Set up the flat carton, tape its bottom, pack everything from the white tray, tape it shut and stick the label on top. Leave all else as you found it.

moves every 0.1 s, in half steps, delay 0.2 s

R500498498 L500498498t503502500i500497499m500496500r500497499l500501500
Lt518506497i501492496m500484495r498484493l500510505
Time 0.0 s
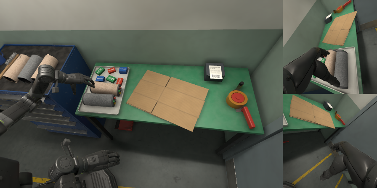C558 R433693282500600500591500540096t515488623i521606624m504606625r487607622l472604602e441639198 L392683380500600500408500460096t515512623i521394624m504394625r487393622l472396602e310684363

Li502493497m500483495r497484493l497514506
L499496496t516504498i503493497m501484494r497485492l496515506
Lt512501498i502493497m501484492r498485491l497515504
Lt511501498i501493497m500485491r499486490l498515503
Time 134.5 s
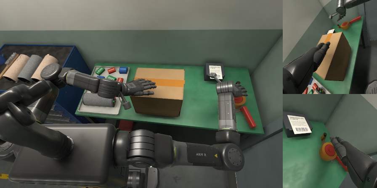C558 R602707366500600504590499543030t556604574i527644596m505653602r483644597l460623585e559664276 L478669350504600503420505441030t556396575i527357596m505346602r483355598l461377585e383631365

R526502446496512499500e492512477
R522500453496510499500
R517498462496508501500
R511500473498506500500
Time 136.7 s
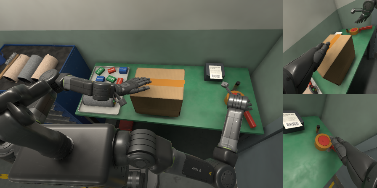C558 R599705350482597517592510537030t556604574i527644596m505653602r483644597l460623585e552673264 L475670354527596499435518426030t556396575i527357596m505346602r483355598l461377585e374640365

R426480508532490529500 L478510523488468458500e456572474
R428480508532490527500 L477510521488468458500
R426480508532490527500 L477512519488468458500
R428482508532488529500 L479512516488470459500
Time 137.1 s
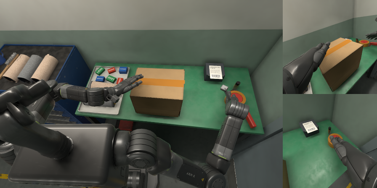C558 R584701353463586534586518547030t556604574i527644596m505653602r483644597l460623585e544681260 L472672358553585500460526412030t556396575i527357596m505346602r483355598l461377585e364655361

R428482506532488529500 L479516516488470459500
R428482506532490527500 L481516516486470458500e477576443
R428480506532490527500 L483518516485470456500e482574438
R426480506532490529500 L483520517485472456500e488574435
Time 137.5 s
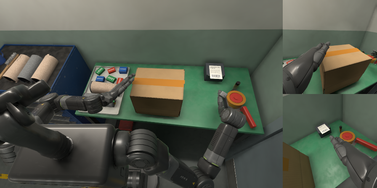C558 R569697354445569548578522558030t556604574i527644596m505653602r483644597l460623585e535689258 L469674362574567507487525404030t556396575i527357596m505346602r483355598l461377585e357671352

R424482506532490529500 L488524514484474456500e497574431
R422480509532490527500 L494526513482474457500e505570428
R422478509532488527500 L500530510481476455500e512566422
R422480509532488527500 L503534507479480455500e516560422
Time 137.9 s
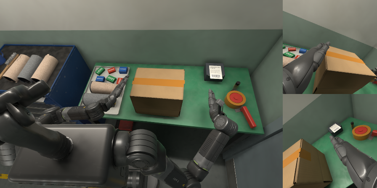C558 R554693356431546556570522568030t556604574i527644596m505653602r483644597l460623585e524697257 L467677365589543517512514402030t556396575i527357596m505346602r483355598l461377585e353685339

R422482507530490527500 L509536506480482457500e520554425
R426482508529492525500 L511534504480484459500
R444486507522494520500e455514498 L509530504484488468500
R464490505515496513500e478504492 L507522503488492478500e519528450
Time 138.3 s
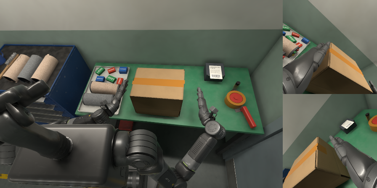C558 R538688357421520558561518577030t556604574i527644596m505653602r483644597l460623585e511703258 L469683367595519525527495404030t556396575i527357596m505346602r483355598l461377585e356697324

R482496501 Le512516469
R492498501502498502500
hold
L496500503
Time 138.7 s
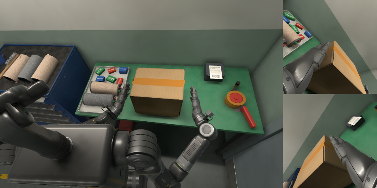C558 R532686357418508557558515580030t556604574i527644596m505653602r483644597l460623585e504705258 L470686367595508529530485406030t556396575i527357596m505346602r483355598l461377585e360703314

hold
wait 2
R498500502 L499498504
hold
hold
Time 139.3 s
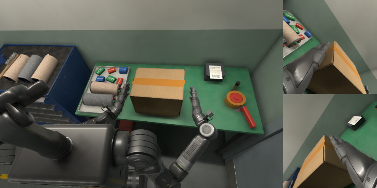C558 R532686357418508557557515581030t556604574i527644596m505653602r483644597l460623585e505705258 L470686367595508529530485406030t556396575i527357596m505346602r483355598l461377585e360703314

R498500502
L498500502
hold
R493502507e503498495 L503504507
R487510517e510494488 L511510514
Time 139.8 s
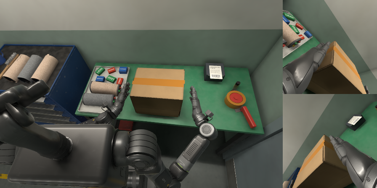C558 R532687358418508557557515581030t556604574i527644596m505653602r483644597l460623585e505705258 L470686367595508529530485406030t556396575i527357596m505346602r483355598l461377585e360703314

R474516525e504496489 L522516520
R461518530e497500493 L536518520
R456514527e495498487 L541516513
R461508518e499494482 L535506503
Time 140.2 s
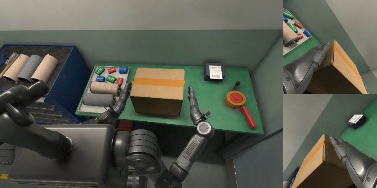C558 R529689361418508556557515581030t556604574i527644596m505653602r483644597l460623585e506704256 L474689370595508529530485406030t556396575i527357596m505346602r483355598l461377585e362703315

R469502508e495496487 L524500499
R476498504 L516500499
R482490503496500501500i500499502m500498502r499501500 L512492500496500501500
R485474505492498501500m500497504r499498503 L510476500492502500500
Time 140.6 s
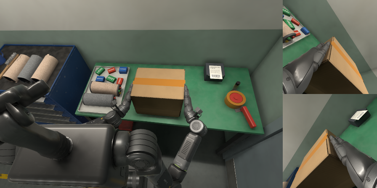C558 R522691364418508557558515580031t556604574i527645594m505656599r483646595l460623585e505703254 L480690371595508529530485406030t556396574i527357596m505346602r483355598l461377585e369704316

R487456509482496503500i500497504r499499502 L509454504482502501500
R486440511471494506500i500498502r500497504 L510438508471502506500i500501501e536476548
R487434515463496507500t501498502i500498502m500496505r500497504l500499502 L510434512463502507500i500500501e548470558
R489440518456496506500i500497503r500496505 L513442514457502508500i500501502e554466557
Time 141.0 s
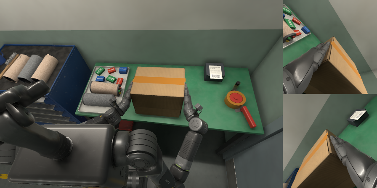C558 R522685364419512557558523578031t555605573i527646594m504656599r482647595l460624584e508702253 L480685371595510529531477408030t555396574i527357596m505346601r483355597l461377585e371703317

R490450520454496507500i500495505 L513454514455502509500m499501500l499500500e552460561
R490460520454496507500i500495505m500494506r500496505l501497503 L513462516455504509500i500500501e541446576
R488470523455496509500t501499502m500494506r500496505l501496504 L512472518455504509500m500501501r500501501e528436582
R486478525455496509500t500499502i500496505r500496504l501497503 L512480518454504507500m500502502l500501501e519428580
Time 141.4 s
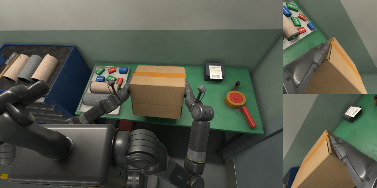C558 R523676367418524553557547567031t554604574i527645595m504655600r482646596l460623585e528694258 L481675374594523524533453418030t555396574i526356597m504346601r482355597l460377585e379697328

R486484525455494509500t501499501i501497504m500495506r500495505l500499500 L512490520454504507500i500502501m500501501e514426573
R486494525455494509500t502498501i501497504m500495506 L514498520454504507500i500502502m500502502r500502502e510428565
R488502525455496511500t503498501i501496505r501496504 L514504520454504507500i501501501m500502503e509432557
R488508525457496510500t502499501l501499502 L514510520454504507500e507434549
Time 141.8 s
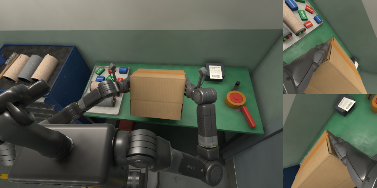C558 R523673371417535544555568549030t554604575i527644596m504654601r482646597l460622585e545683269 L481672378593533515535432436030t555396574i526356596m504346601r482354596l460377585e381684343

R489516527455496511500t504498501m500494507l501499502 L514518520454504507500e506436542
R489524527455496511500t502499501i500495505 L514526522454504507500r500502503e505440536
R491530526455498511500t502499501l500500501 L514536520454504505500t501501501l500501502e508446529
R489538527456498513500r500496505 L514542520454504505500r500503503e513450524
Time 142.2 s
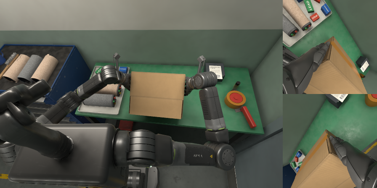C558 R524677376415543532551582526030t555604574i527644596m504654601r483645597l461623585e556669280 L482676383591541504539417459030t555396574i527356596m504346601r482354596l460377585e381672353

R491542526458498512500m500495506 L516546519454504505500r500502502e520454521
R489552527458498512500t502499501 L516554519454504505500m500502503r500502502l501503503e530458517
R488554525459498512500m500495505l500497503 L514558518456504504500i500502501m500503503r500503503l500501501e537464511
R486554525461498511500i500496505m500494506l500499500e468512575 L513558516460502504500i499502501l501503503e544466506
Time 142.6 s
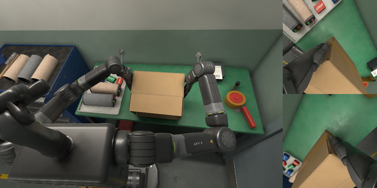C558 R525686380413546519547588498030t556604575i527644596m504654601r483645597l460623585e557663294 L483685388589545490544411486030t556396574i527356596m505346601r483355597l460377585e382662358

R487546519471498510500m500495505l500497502 L512548510470502502500i499502501m500501502l500500499e541474502
R486528511485498507500m500494506r500496504l499500499 L512528500484500499500t500500501i499502502m500502503r499503503e529484501
R492510501t500499500 L503510493l500500499e507490503
R507498495t499500500 L488498492t499500501r499503504l500501501
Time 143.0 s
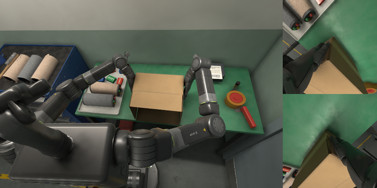C558 R526697384411546507543587477030t557603575i527643597m505654602r483645598l460622586e552665308 L483696392587545479547412507030t556396574i527357596m505346602r483355597l460378585e387655360

R522498490511500506500 L474498493507502495500t501501500m500504504r500503504l500500501
R533500481525502501500t499501500i500497503l500501500 L462500491523502494500t500501500i500501502
R530502474540502496500i500502498m500501499r500502498 L461504485539500493500t499500499i500499500m500499498r500499499l500499500
R514504469549502493500t499501499i500503496m500504496r500503497 L473506475549500493500i500498499m500497496r500497497
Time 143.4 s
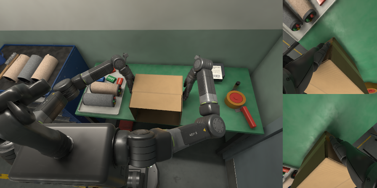C558 R529698383411544508542588480026t556603575i527640601m504648607r483641601l460622585e552665308 L480697391588544480546411505028t556397575i526359598m505350606r482358601l460377585e384655361

R500506467555500491500i500504496m500505495r500503497e519502386 L486506470553500492500t499499500i500498498m500497496r500497496
R496508468557500491500r500502498e501518388 L492508471555500490500t499499500m500498498l500499498
R496510470555500491500i500501499e484536393 L492510471555500490500t500499500e462540481
R497510472555500491500 L492512471557502489500e471566465
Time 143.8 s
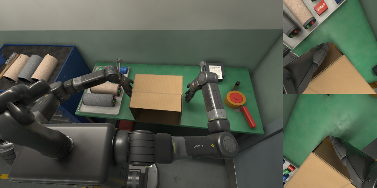C558 R531699378413544523547588511029t555604574i527643597m504652603r483644598l460623585e558664288 L476698388590544495541412474030t555396574i526357597m505347602r482356598l460377585e370658360

R494512471555500491500 L493512473557500489500l499499499e478586451
R496512470555502491500i500499500 L491510475557500489500e484594438
R496512470555502491500 L491510475555498491500t501500500e488598427
R497512472555502491500i500499500 L493510475557498491500l500499498e492598416
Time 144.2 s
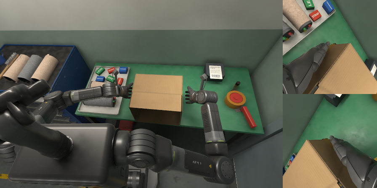C558 R531701374415537538552574543028t555604574i527642600m504653602r482645597l460623585e552673268 L475701383593536509535426443030t556396574i526356597m505346602r482355597l460377586e363670354

R495514472555500491500i500504495 L493512475557498489500e494596405
R495514474555500491500 L491512475557498489500e494590393
R496514476555500491500 L492514477555498490500l500499499e497582387
R496514478553500492500 L492512479555500490500t499500500e504572381
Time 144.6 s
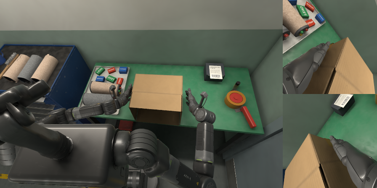C558 R530703368417525551556549567027t555604574i526639602m504653602r482645597l460623585e536686253 L474703378595524521531451419030t556396574i526356597m505346602r482355597l460378586e361688338

R495512483545500491500 L493514483548500493500e510558390
R496506489533500494500i500499500 L494510489534498496500l500498498e511538417
R497504494520500496500i501503496 L497506494520498496500e511520449
R498502498
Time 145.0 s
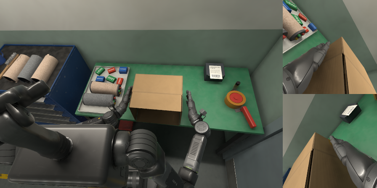C558 R530705364418511557558521579028t555604574i526641601m504653602r482645597l460623585e518697249 L472704374596510527529480406030t555396574i526356597m505346602r482355597l460377585e360703316

hold
hold
Ri500499500
R496500503i500503496 L500502502
R491502508500498500500 L509504502
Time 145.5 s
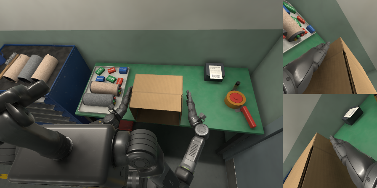C558 R530705363419508557558516580028t555604574i527641600m504653602r482645597l460623585e513699250 L472705373596508528529485406030t555396574i526356597m505346602r482355597l460376585e361705310

R485504515 L519506503500498500500
R474504515500498500500 L527504501
R470502512i500499500 L533502500
R469500508i500503496 L530500498
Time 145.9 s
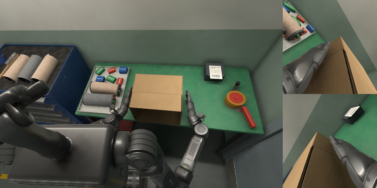C558 R529706364418508557557516580028t555604574i526641601m504653602r482645597l460623585e513700251 L474705373595508529530485406030t555396574i526356597m505346602r482355597l460376585e364705310

R471498506 L526500497
R476500504 L518498499t501500500
R482496503l501498502 L514496499498500500500i500501501
R485486505494496501500i500500499r500499501l501498502 L512484500494502501500t499500501m500501501
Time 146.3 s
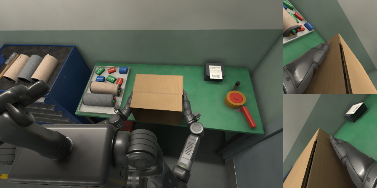C558 R524706366418508557557516580029t555604574i527642598m504654602r482645597l460623585e510701251 L480706373595508530530485406030t555396574i527356596m505346601r482355597l460376585e370706309

R487470507486496503500i500497503r500498502 L511470502486502503500t499501502e506490529
R487456509476496504500i501500499m500498502l501499501 L509456504476502503500i501502502r501501501e507484548
R486448511467496506500t500500501i501500499 L510450508466502504500m500502502r501501502
R486450513458494506500i501500498m500498503r500498503l501499501 L510452510458504506500
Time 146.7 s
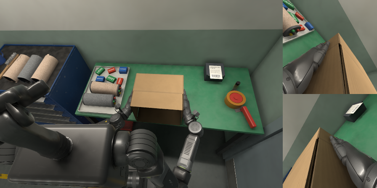C558 R523704366419510558558519579030t555604574i526644597m504655600r482646596l460624584e513699250 L481703373595509530532481407030t555395573i526356596m504346601r482355597l460376585e371706310

R489456516454496507500t500500501i501497502m501497503r501497503l501498502 L510456510454506507500t499500502r500501501
R489464518455496509500i501496502 L510464510455506509500i500502502r500500501e533470557
R489470518455496509500t501499500i502500497 L510470512454506507500e537468556
R488474521455496509500t499500500i502499498m501497503r501497504l500498503 L511476516454504507500t500501502i500502503e540466551
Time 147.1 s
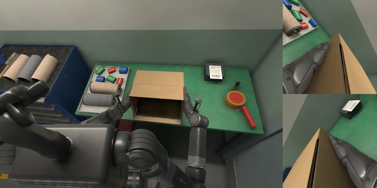C558 R523696368418521553557541571030t555604574i526644596m504655601r482646596l460624584e531689249 L481695375594520527533458415030t556396574i527356596m505346601r483355597l460376585e374702320

R488476523455496509500t501500500i502502496m501497504 L513480516454506507500t500501502r500499499e535458556
R490482522455496509500t501500500i501501499 L513484516454506507500m500502503r499500500e524446571
R490488524455496511500i499501500r500495505 L513490516454506507500t501502502r500500499e515436577
R488496525455498511500t502499501i499501501m500495505 L512498518454504507500t499501502r500500499e510432575
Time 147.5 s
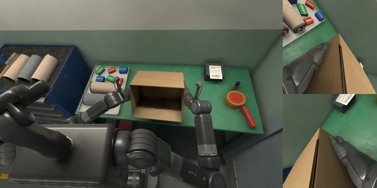C558 R523692371417533546555564554030t554604574i528644594m505655600r483647595l460624584e546679259 L481691379593531519535436431030t555396574i527356596m504346601r483354597l460376585e379696330

R489500527457498508500t503498501i499500502m501495506r501495506l500496504 L512502518454506505500t501502502i500502502r500500499e509432568
R488506525455498509500i499498503m501495506r501495506l501496504e532454581 L514508518454506505500t500501502m500502502r500501501e509432559
R490510524455498511500r501495506l501497503 L514510518452506505500e514432552
R493516526455498511500t500500501r501495506l501497503 L516516517452504505500i499503503e519434545
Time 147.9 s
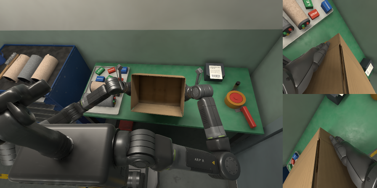C558 R524692375415541534551580531031t556604574i527646594m504654600r482646596l459624584e557667273 L482691383591540507539420454030t555396574i528356596m505346601r482354596l460376585e380684344

R493522526457498510500i500499501m501495505 L516524517454504505500i499503504m499503503e524438538
R491526528458500512500i500499502r501495506l501497504 L514530518454504505500m499503504e530442531
R489532529458500512500t499500500m501495505l501496504 L514532518454504505500t501502502i499503504r500501501e537446523
R489536527459498512500i500499501l501497504 L513534516458504502500i499502502e546456516
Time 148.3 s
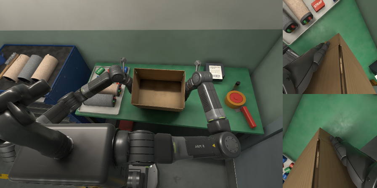C558 R525696379414546521548588505031t557603575i527644596m504654602r482645597l460623585e559662289 L483696387589545494543412480030t556396574i527356596m505346601r482355596l460376585e382671353

R488536523465498511500r501494505 L512536512464502501500t500501502m499502502e550464507
R486526513479500508500r501494505 L513526504477502498500t500501502e537478501
R487514505t499500500r501495504 L509512496i498503503r500501501e518486501
R498504498t499501500i500499501r501495505l500497503 L498502490m500503503e495492505
